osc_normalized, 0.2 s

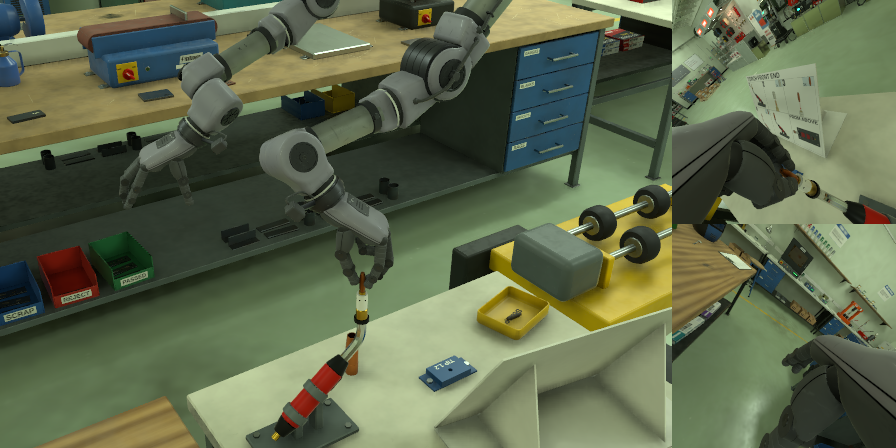R 705 -47 1014, 14 -7 -99, 98 -15 15, 96, tips 15 -12 123, 26 105 124, 5 106 125, -16 106 122, -40 102 103. L 506 400 1035, 0 0 -100, 83 -56 0, 7, tips 15 -35 124, 21 -57 126, 5 -57 125, -11 -40 66, -27 -38 60. Camera 1009 1249 1685, -41 -77 -49, -88 47 0

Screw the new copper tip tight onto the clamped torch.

[0.000, 0.000, 0.000, 0.000, 0.000, 0.000, -1.00, 0.000, 0.000, 0.000, 0.000, 0.000, 0.000, 0.000, 0.000, 0.000, 0.000, 0.000, 0.000, 0.000, 0.000, 0.000, 0.000, 0.000, 0.000, 0.000, 0.000, 0.000, 0.95, 0.000, 0.021, 0.001, 0.005, -0.008, -0.004, 0.000, 0.016, 0.000, 0.000, 0.000, 0.000, 0.000, 0.000, 0.000]
